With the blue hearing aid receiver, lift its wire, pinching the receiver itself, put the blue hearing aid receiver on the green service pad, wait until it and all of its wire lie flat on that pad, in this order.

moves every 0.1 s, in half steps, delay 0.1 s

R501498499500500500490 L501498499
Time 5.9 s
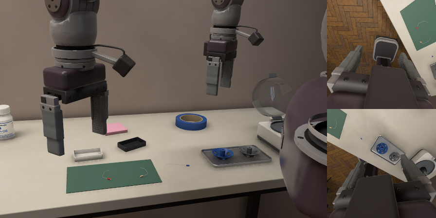C518 R539549446499600500549500587094e573439415 L467555370500600500549500587094e505447342

R496508493500498500500
R488522487500494500472
R476540481500488500500
R468556475500484500460
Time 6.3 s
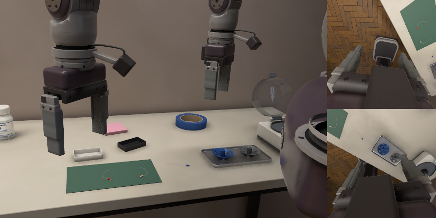C518 R537553444500600500546500589094e571440415 L467555370500600500549500587094e505447342

R461566471500482500460
R458572468501480501468
R457576466500480503500
R457578466500478503500
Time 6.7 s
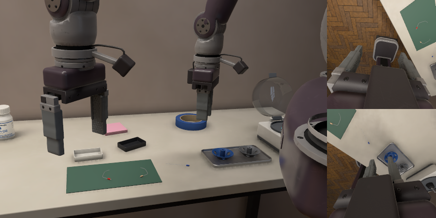C518 R529568438501600500533500594032e560449418 L467555370500600500549500587094e505447342

R464574471500480503500
R471572475500482503500
R479564484500484503500
R489556488500488500500
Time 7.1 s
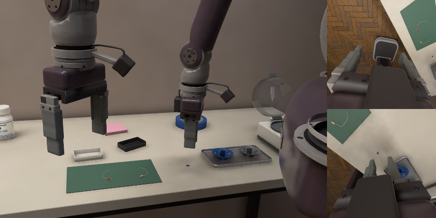C518 R521585432501600500519500598032e548463419 L467555370500600500549500587094e505447342

R495542494500494500500
R497530497
R500516497
hold
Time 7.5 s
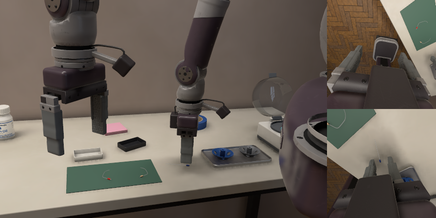C518 R520593431501600500515500599032e543471419 L467555370500600500549500587094e505446342

R501500499
hold
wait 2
R501496499
hold
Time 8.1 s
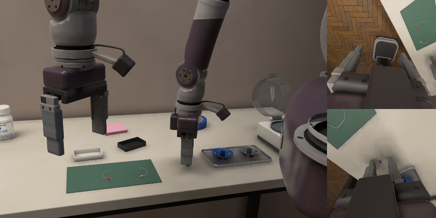C518 R520594431501600500515500599032e543472420 L467555370500600500549500587094e505447342

hold
R501498499500500500497
R503500497
R506502495501498501497
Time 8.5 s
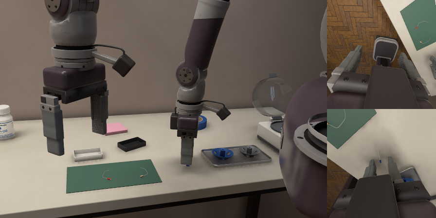C518 R520594431501600500515500599030e543472419 L467555370500600500549500587094e505447342

R506506492
R504506493500498500497
R504508496
R501510499500500500497
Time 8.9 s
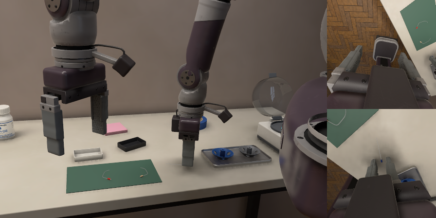C518 R520595430500600500514500599024e543472419 L467555370500600500549500587094e505447342

R501510499
R503510497500500500497
R501510499
R501498499500500500497
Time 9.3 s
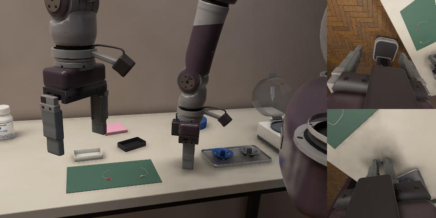C518 R520597430500600500514500599018e542474419 L467555370500600500549500587094e505447342

hold
hold
hold
hold
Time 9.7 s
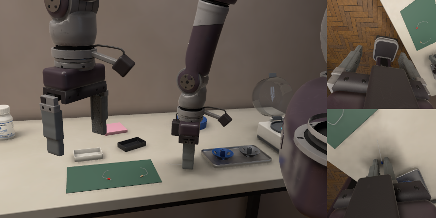C518 R520597429501600500514500599015e542474419 L467555370500600500549500587094e505447342

hold
R501498499500500500497
hold
R501498499500500500497
hold
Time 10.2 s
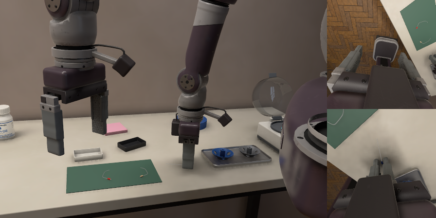C518 R520597429501600500514500599010e542474419 L467555370500600500549500587094e505447342

R503498500500500500497
hold
R500498500501500501497
hold
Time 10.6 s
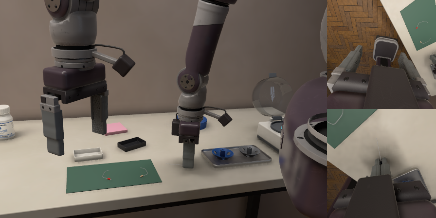C518 R521597430501600500514500599005e542474419 L467555370500600500549500587094e505447342

hold
R503494497
R503484497
R501470499500500500508
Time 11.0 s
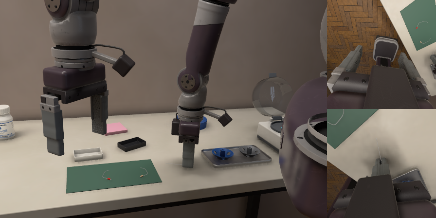C518 R520597430500600500514500599003e542474419 L467555370500600500549500587094e505447342

R500456500
R503450500
R503452500
R501462499
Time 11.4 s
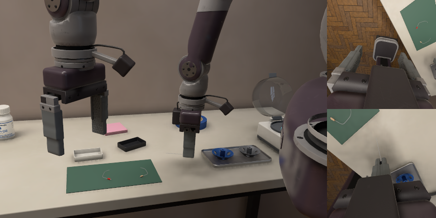C518 R521588430500600501514499599003e545467418 L467555370500600500549500587094e505447342

R501474499499500499500
R500486500
hold
hold
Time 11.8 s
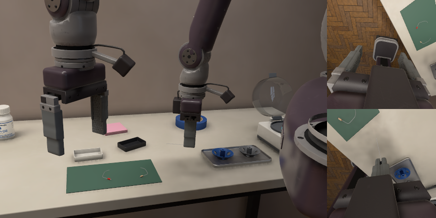C518 R521582430500600500514500599003e547462417 L467555370500600500549500587094e505447342

R501498499
hold
R487498493500508500500
R469496485500520500500
R450496476500534500500
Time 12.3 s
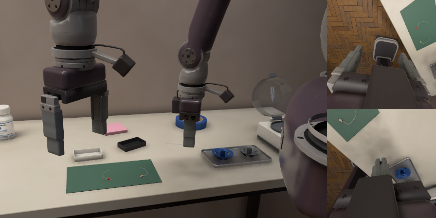C518 R518582429501600500519500598003e546463415 L467555370500600500549500587094e505447342

R436496467500546500500
R423494462501554501500
R418494459500556503500
R415498459500558503500
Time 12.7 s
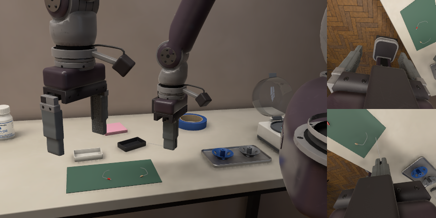C518 R506581422501600501547499588003e540465411 L467555370500600500549500587094e505447342

R415502459500560503500
R425518464500556503500
R440536471499550501500
R460548480499534501500
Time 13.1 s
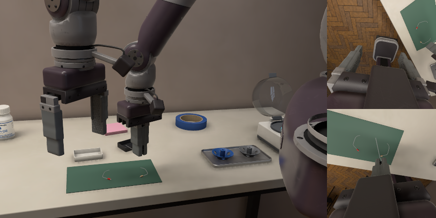C518 R486584413501600500583499556003e530476404 L467555370500600500549500587094e505446342

R478550488500514503500
R492542494500504503500
R499530499
R503516500
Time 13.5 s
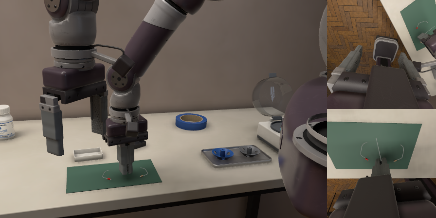C518 R481593410501600500589499546003e527484404 L467555370500600500549500587094e505446342

R503504500
hold
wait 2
R503502500
R503506500
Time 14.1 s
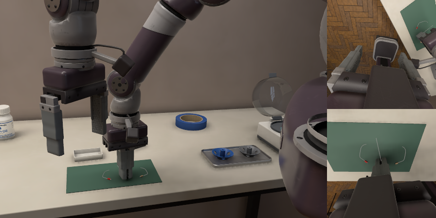C518 R481596410500600500589500546003e526486404 L467555370500600500549500587094e505446342

R501508499
R500508500
R501498499
hold
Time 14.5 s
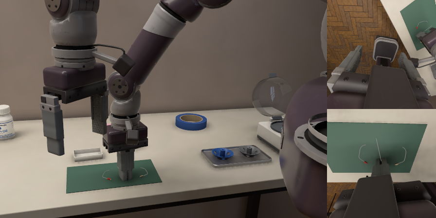C518 R481597411500600500589500546003e526487404 L467555370500600500549500587094e505446342

R500498500
hold
hold
hold
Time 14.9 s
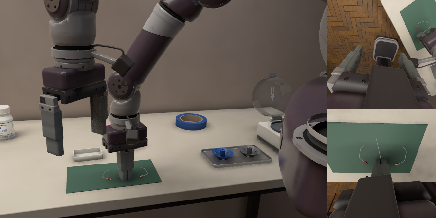C518 R481596410500600500589500546003e526486404 L467555370500600500549500587094e505447342

R503498500500500500514
R501498499500500500512
hold
hold
R501496501
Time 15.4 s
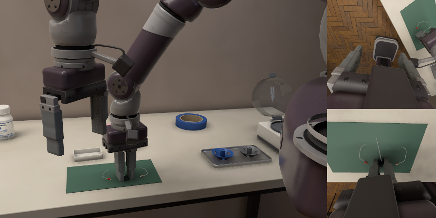C518 R481596410500600500589500546015e526486404 L467555370500600500549500587094e505446342

R501486501
R503474500500500500509
R503458500
R501442499500500500510
